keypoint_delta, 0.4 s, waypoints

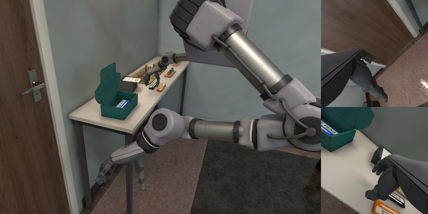R -28 550 1414, 0 100 0, -97 0 24, 58, tips 15 10 125, 24 83 126, 5 83 125, -14 83 122, -36 83 110. L -79 489 472, -8 94 -32, 95 -2 -30, 96, tips 15 12 123, 26 -105 124, 5 -106 125, -16 -106 122, -40 -102 103. Base. Camera 624, 2 45 89, 100 -5 0

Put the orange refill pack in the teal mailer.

R576526614506499498497499501t500500500i500500500m500500500r500500500l500500500 L500500500500500500500500500 B500500500
